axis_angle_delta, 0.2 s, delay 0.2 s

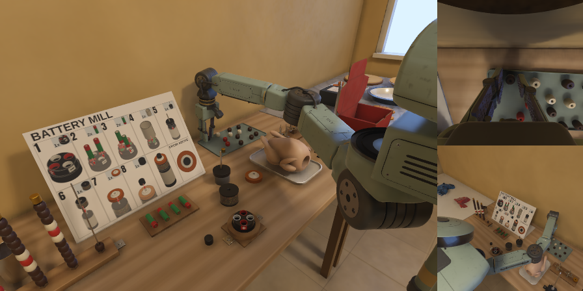R 898 -127 29, 10 0 -99, 1 -100 0, 28. Base. Camera 153 421 510, 67 -55 -50, -65 -75 -5

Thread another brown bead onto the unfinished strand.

position: 0.0 0.0 0.0; gripper: 1.5
base: 0.0 0.0 0.0
